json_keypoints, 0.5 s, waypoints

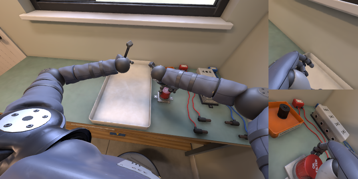R 559 23 75, 0 0 -100, 73 -68 0, 67, tips 15 5 125, 24 88 126, 7 88 126, -10 40 61, -22 40 55. L 620 328 170, 77 -14 -62, -18 -98 0, 40, tips 15 -9 125, 15 -84 125, 6 -44 74, -10 -40 66, -21 -40 59. Base. Head 26 51. Camera 118 34 577, 56 28 -78, 44 -90 0
{"right": {"points": [558.2, 22.8, 195.2, 526.5, 53.0, 75.2, 590.7, -6.3, 75.2], "thumb": [15.0, 5.3, 124.6], "index": [24.1, 87.5, 125.7], "middle": [6.6, 87.9, 125.8], "ring": [-9.8, 39.9, 61.1], "little": [-21.8, 40.2, 54.8]}, "left": {"points": [527.4, 344.8, 244.3, 614.9, 298.2, 170.4, 625.7, 356.8, 170.2], "thumb": [14.9, -9.4, 124.7], "index": [15.2, -84.0, 125.4], "middle": [6.0, -44.0, 74.1], "ring": [-9.8, -40.2, 66.1], "little": [-21.1, -39.6, 59.1]}, "base": [0.0, 0.0, 0.000], "head": [0.456, 0.893]}

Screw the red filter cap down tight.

{"right": {"points": [558.0, 23.6, 194.1, 517.0, 9.7, 74.1, 599.1, 37.5, 74.1], "thumb": [15.0, 5.6, 124.7], "index": [24.1, 87.0, 125.7], "middle": [6.6, 87.4, 125.8], "ring": [-9.8, 39.9, 64.4], "little": [-20.7, 39.2, 59.7]}, "left": {"points": [527.4, 344.7, 244.4, 614.9, 298.3, 170.4, 625.6, 356.6, 170.2], "index": [14.5, -84.6, 125.2], "middle": [6.0, -44.0, 74.2], "ring": [-9.9, -40.2, 65.6], "little": [-20.8, -39.6, 59.1]}, "base": [-0.1, 0.0, -0.001]}
